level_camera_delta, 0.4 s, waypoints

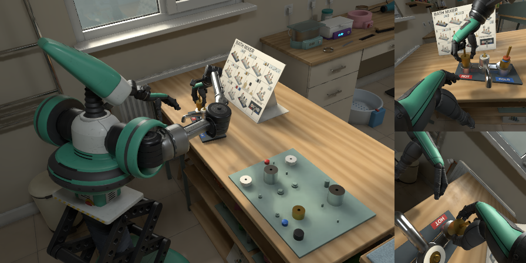R -67 840 1420, -1 100 -1, -59 0 81, 36, tips 15 21 124, 24 72 125, 6 72 126, -10 40 66, -22 39 60. L -217 853 1363, 36 89 -29, -70 5 -72, 96, tips 15 12 123, 21 -106 124, 4 -106 125, -13 -107 122, -28 -104 102. Base. Camera 927, -6 58 81, 100 10 0

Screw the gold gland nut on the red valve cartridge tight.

R499501500501490500482t501520495i499491498m500491497r500500497l501500498 L500500500 B500500500
